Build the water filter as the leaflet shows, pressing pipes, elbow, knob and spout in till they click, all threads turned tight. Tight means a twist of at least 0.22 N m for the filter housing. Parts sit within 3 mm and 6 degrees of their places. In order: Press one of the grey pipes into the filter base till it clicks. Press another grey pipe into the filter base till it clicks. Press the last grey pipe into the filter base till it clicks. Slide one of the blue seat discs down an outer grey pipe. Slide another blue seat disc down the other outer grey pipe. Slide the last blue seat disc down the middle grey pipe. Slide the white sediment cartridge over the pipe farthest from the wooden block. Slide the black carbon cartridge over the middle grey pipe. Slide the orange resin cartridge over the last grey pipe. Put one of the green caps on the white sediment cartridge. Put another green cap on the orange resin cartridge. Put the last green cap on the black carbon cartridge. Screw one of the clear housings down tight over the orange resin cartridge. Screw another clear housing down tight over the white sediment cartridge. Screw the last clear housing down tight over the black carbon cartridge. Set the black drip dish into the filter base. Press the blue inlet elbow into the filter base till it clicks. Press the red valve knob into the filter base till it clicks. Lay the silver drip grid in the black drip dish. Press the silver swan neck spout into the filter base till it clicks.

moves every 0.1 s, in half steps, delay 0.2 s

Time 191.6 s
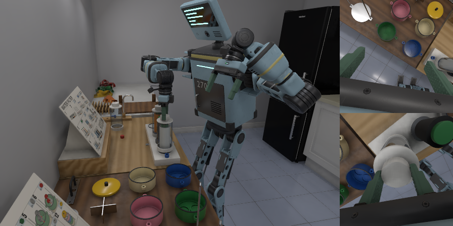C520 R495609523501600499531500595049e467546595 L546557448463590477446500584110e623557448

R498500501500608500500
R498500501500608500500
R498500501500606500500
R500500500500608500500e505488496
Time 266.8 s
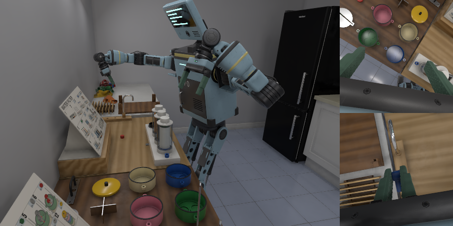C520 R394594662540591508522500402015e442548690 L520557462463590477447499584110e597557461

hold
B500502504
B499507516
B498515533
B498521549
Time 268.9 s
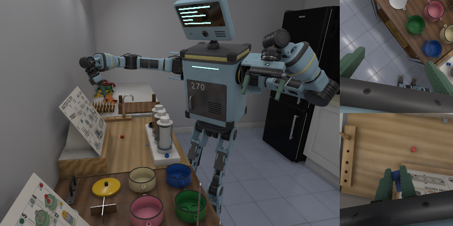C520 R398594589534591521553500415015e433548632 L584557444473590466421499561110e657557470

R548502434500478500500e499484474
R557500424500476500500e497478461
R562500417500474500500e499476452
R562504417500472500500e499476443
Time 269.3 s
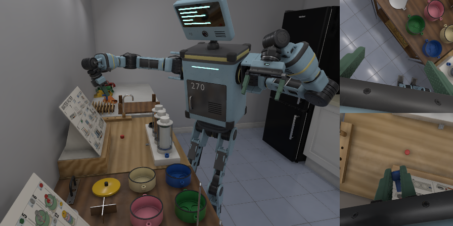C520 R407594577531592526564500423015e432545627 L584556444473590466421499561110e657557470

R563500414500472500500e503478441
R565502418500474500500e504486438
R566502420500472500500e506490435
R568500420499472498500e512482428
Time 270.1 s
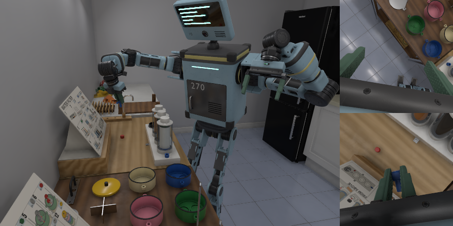C520 R437596542518591537590500457015e436537598 L584557444473590466421500561110e657557469

R584502439500472500500
R588502444500472500500
R590502448500472500500
R594502450500472500500
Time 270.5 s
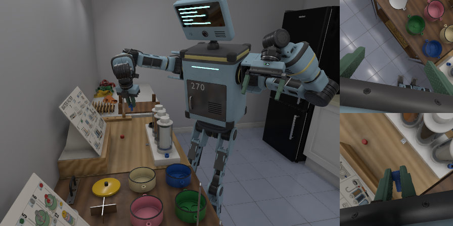C520 R455596529509591540597500477015e442537583 L584557444473590466421500561110e657557469

R593502453499474498500e543492437
R595502457499474498500
R596506456500474500500
R595516457500474500500
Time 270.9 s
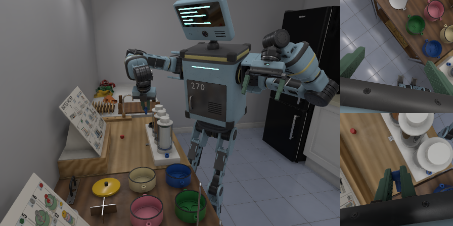C520 R475596519501591541600500497015e451536569 L584556444473590466421500561110e657557470

R585534459500476500500
R575556466500478500500
R553580477500484500500
R532596484497490499500
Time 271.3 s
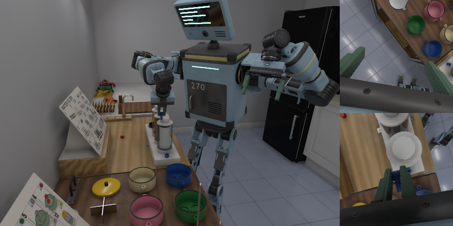C520 R493601511494591541599500514015e460538558 L584557444473590466421500561110e657557470

R514604491497496499500
R503604496
R500604500
R500598500
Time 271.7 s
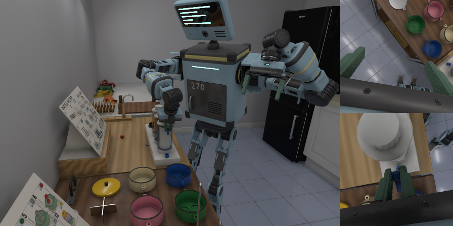C520 R499622508492591540598500520015e467549551 L584557444473590466421500561110e657557470

R498580501
R498556501
R500530500
hold
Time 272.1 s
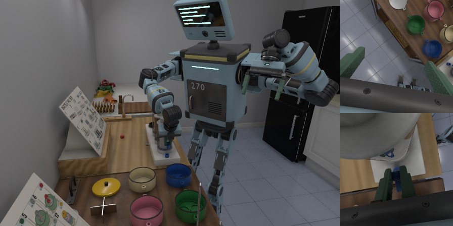C520 R499642508492591540598500520015e470562550 L584557444473590466421499561110e657557470

hold
hold
R497502499
R497506499
R497510499
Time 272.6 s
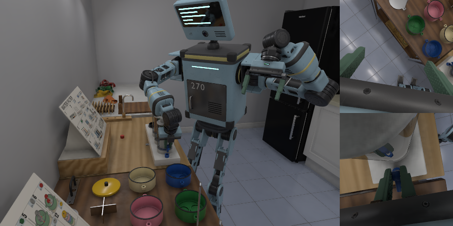C520 R499644508492591540598500520015e471564550 L584557444473590466421499561110e657557470

R497510499
R497510499
R497510499
R500510500
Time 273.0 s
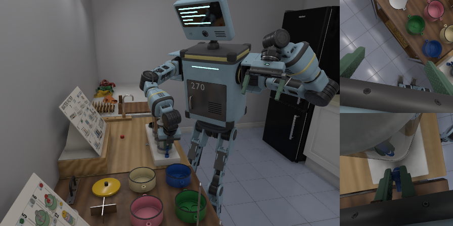C520 R498646508492591540598500520015e472565550 L584557444473590466421499561110e657557470

R502510499
R500512500
R500512500
R500510500
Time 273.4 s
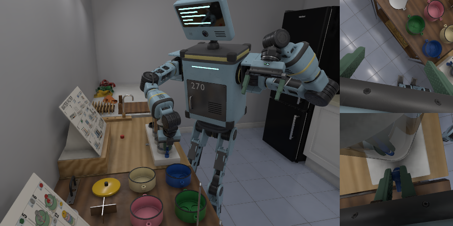C520 R498648508492591540598500520015e472566549 L584557444473590466421499561110e657557470

R500510500
R500510500
R500510500
R500510500
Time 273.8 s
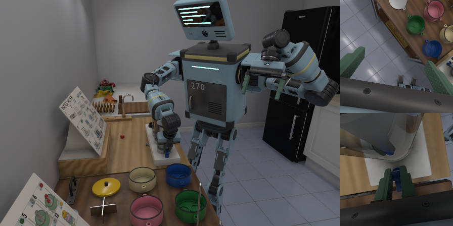C520 R498651508492591540598500520015e473568549 L584557444473590466421499561110e657557470

R500512500
R500516500
R500520500
R500524500
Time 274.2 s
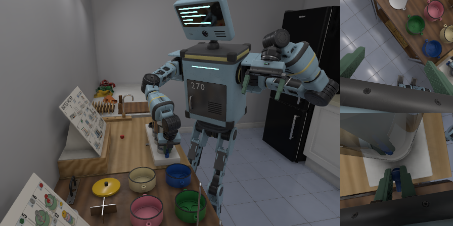C520 R498652508492591540598500520015e474569549 L584556444473590466421499561110e657557470

R500528500
R500532500
R499536498
R499502498499500498500 L497502495
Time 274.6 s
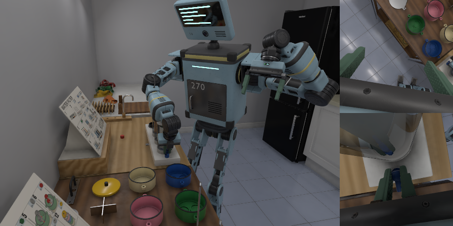C520 R498652508492591541598500520015e475569549 L584557445473590466421500561110e657557470

hold
hold
hold
hold
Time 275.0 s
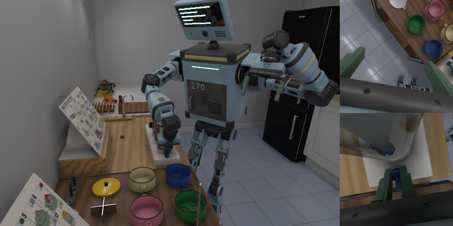C520 R498652508492591541598499520015e473569549 L583557444473590466421500561110e657557469

hold
R499500498
hold
hold
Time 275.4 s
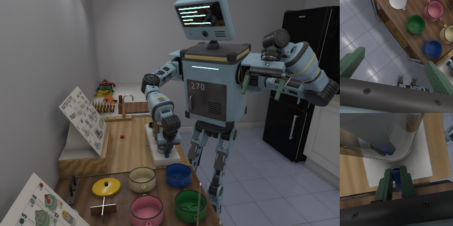C520 R498652508492591540598499520015e473569549 L584557444473590466421500561110e657557470

hold
R500500500
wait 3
R500500500500500500519
hold
hold
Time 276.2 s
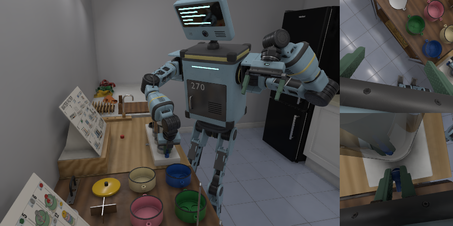C520 R498652508492591540598499520015e473569549 L584557444473590466421499561110e657557470

hold
R500498500
R500478500
R500452500
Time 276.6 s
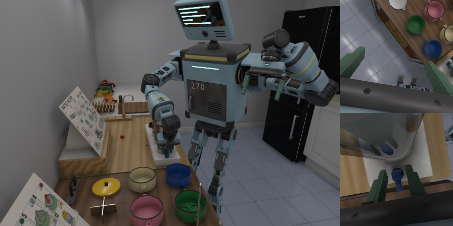C520 R498652508492591540598499520034e473569549 L584557444473590466421499561110e657557470

R500424500
R501402502
R501394502
R500390500
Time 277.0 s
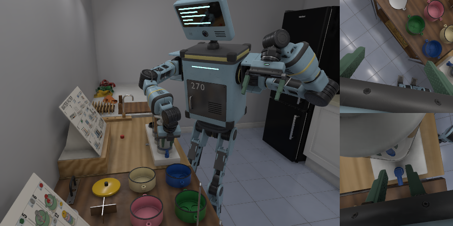C520 R498636508492592540598500520034e469560550 L584557444473590466421499561110e657557470

R496392502
R492392506500498500509
R468408517500488500500
R441428530500480500500
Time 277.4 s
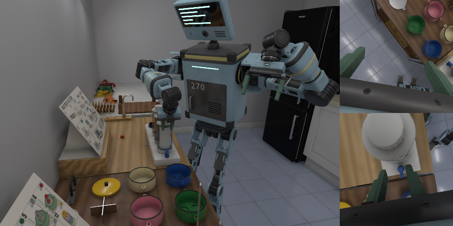C520 R497612508492592539598500521038e465546553 L584557444473590466421499561110e657557470

R420466541499474498500
R406502545497468499500
R401526548498466501500
R405534548500468500500e447502565
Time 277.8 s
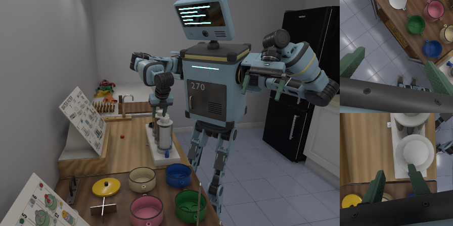C520 R484603515487592536593499536043e458540560 L584557444473590466421499561110e657557470

R409538551499468498500
R412538553497466499500
R416540561497466499500
R420540565499468498500
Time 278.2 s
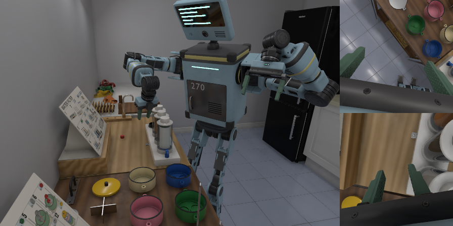C520 R461612527478593529579500561043e443542579 L584557444473590466421499561110e657557469

R425540570499468498500
R431540573499466498500
R436540580499466498500e477510600
R441538584499466498500e483508604
